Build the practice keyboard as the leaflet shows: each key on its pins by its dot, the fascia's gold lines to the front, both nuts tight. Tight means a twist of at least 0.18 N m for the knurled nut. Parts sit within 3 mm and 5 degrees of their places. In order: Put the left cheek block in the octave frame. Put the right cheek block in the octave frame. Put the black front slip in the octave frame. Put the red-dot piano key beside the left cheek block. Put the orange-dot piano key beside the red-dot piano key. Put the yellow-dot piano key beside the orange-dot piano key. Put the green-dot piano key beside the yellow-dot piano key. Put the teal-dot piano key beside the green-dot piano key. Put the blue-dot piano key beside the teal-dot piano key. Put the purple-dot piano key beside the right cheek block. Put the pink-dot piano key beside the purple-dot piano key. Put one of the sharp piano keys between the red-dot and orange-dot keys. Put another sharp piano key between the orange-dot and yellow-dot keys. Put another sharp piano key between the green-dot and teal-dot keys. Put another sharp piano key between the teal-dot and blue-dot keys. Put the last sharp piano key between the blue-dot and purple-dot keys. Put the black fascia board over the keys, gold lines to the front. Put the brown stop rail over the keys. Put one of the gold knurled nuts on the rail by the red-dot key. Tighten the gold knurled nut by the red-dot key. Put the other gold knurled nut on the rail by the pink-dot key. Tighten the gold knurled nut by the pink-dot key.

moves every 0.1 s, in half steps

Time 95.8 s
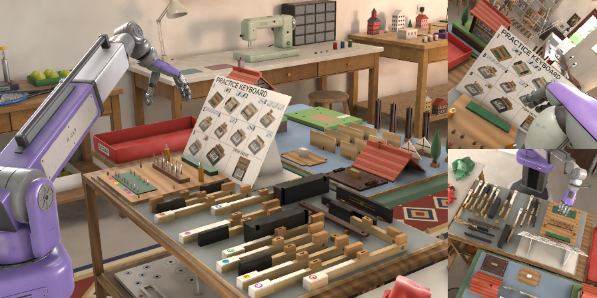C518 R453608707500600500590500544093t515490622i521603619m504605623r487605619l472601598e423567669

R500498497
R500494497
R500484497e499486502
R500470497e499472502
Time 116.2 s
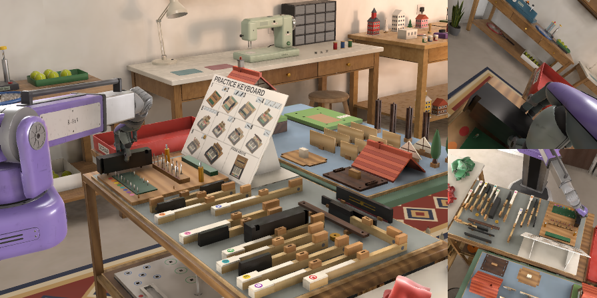C518 R414657718498600500449499586029t516525622i523570623m506570623r492528565l483531556e425603672

R498506499
R498508499
R500510500
R500512500
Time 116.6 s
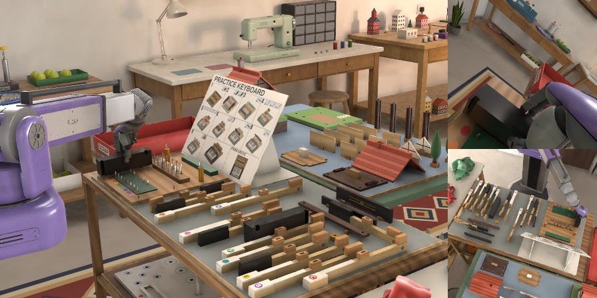C518 R414658718498600500449499586029t515525622i523569623m506569622r492528565l483531556e425604673

R500516500t503533486m500483494
hold
R503498500
hold
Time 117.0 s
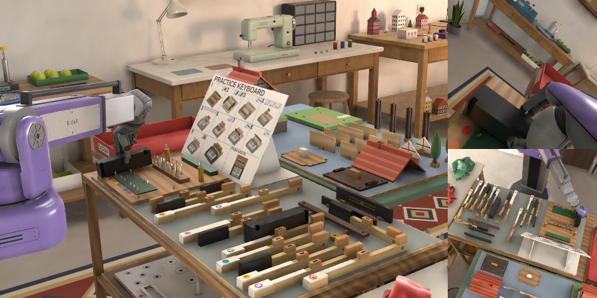C518 R414658718498600500449499586029t516525622i523569623m506569622r492528565l483531556e425605673

hold
hold
hold
hold
R503492500
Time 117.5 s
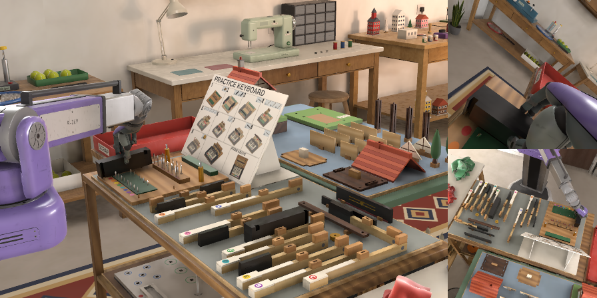C518 R414658718498600500449499586029t516525622i523569623m507569623r492528565l483531556e425604672

R503484500
R503480500
R501480498
R500486497
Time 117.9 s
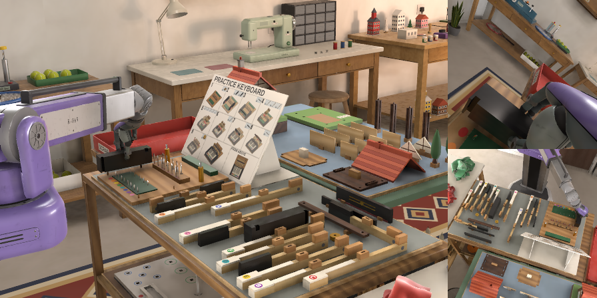C518 R414655719498600500449499586029t515525622i523569623m506569623r492528565l483531556e425602673

R500494497499500502500
hold
hold
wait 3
R500498500501498498500
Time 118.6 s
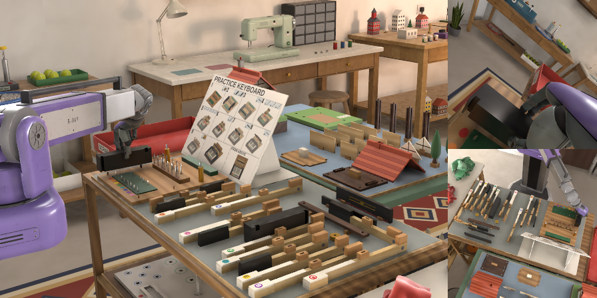C518 R414655718498600499449499586029t515525622i523569623m506569623r492528565l483531556e425601673

R500500500501496498500
R500500500
R501500498
R501502498
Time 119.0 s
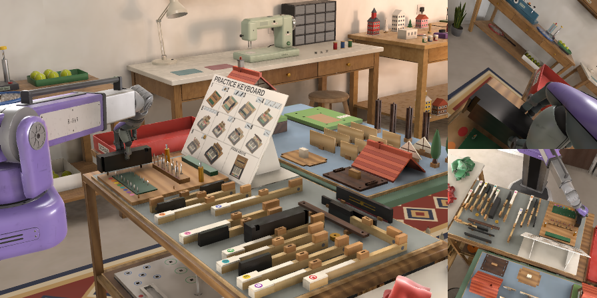C518 R414655719498600500447499585029t515525622i523569623m506569623r492528565l483531556e425602673

R501506498
R500508497
R500508497
R498508499
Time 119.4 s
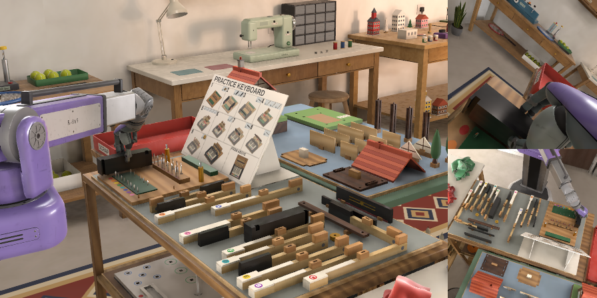C518 R414658719498600500447499585029t515525622i523569623m506569623r492528565l483531556e426604673

R500508500
R501510498
R501508498
hold
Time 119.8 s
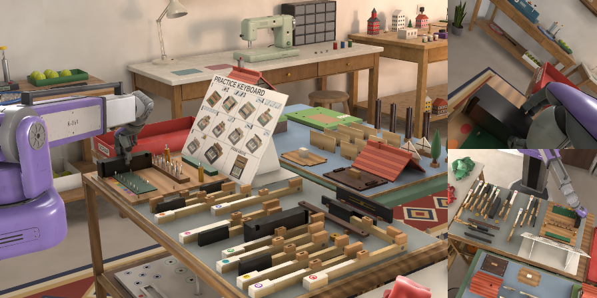C518 R414660719498600500447499585029t515525622i523569623m507569623r492528565l483531556e425606673

R501500498
hold
hold
R501498498
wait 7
Rt502524492i499488498m499488496
Rt500507498i500497499m500496499r500500499l501500500
Rt500499500i500501500m500501500r500500499l499500500
Rr499500500l500500501
Rt500499500m500501500r499500500l500500501
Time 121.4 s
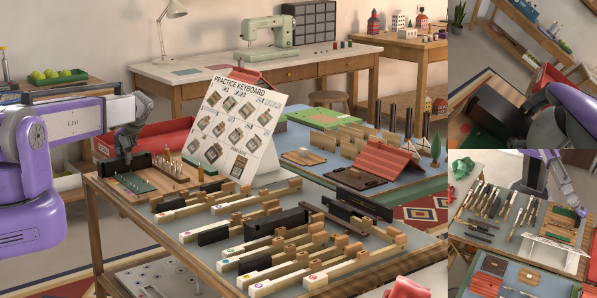C518 R414660719498600500447499585034t515522622i524571623m507571623r491528565l483531556e425606673

Ri500501500r501500500l501500500
Rt500497500i500503500m500503500r501500500
Rt500493500i500508500m500507500r500500503l500499504
Rt500493500i500508500m500507500r500500505l500499507
Rt500496500i500505500r499502509l500500507
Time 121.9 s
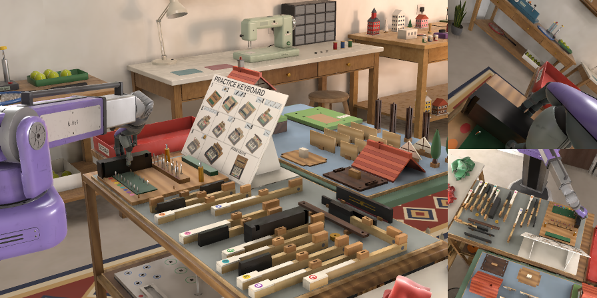C518 R414660719498600500447499585045t515517622i524578623m507577623r492528568l483530559e426606673

Ri500501500l500501505
Ri500499500l500502508
R500494497r500501504
R500476497t500501500r500501503l500501506
